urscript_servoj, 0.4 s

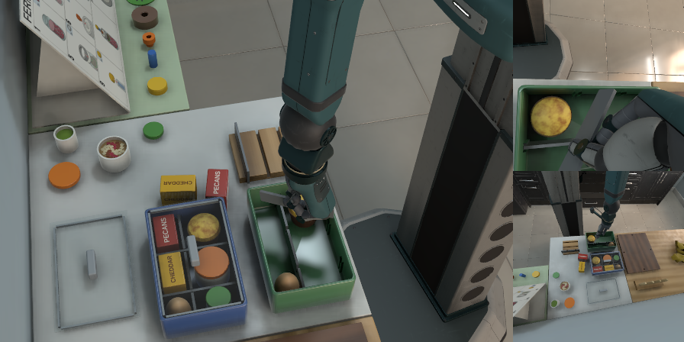R joints -24 61 114 6 -102, 417 123 113, 35 -49 -80, -47 64 -60, 0, tips 36 47 121, 21 46 121, 6 38 69. Torso joints 942. Camera 725 746 1076, -24 -57 -78, -93 38 0
servoj([-0.4268, 1.0650, 1.9832, 0.0979, -1.7744])
rq_move(255)
set_thumb([0.036, 0.047, 0.121])
set_index([0.021, 0.046, 0.121])
set_middle([0.006, 0.038, 0.069])
set_torso([0.942])

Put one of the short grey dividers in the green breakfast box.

servoj([-0.4494, 1.0737, 1.9821, 0.0896, -1.9967])
set_thumb([0.029, 0.049, 0.121])
set_index([0.021, 0.045, 0.120])
set_middle([0.006, 0.038, 0.068])
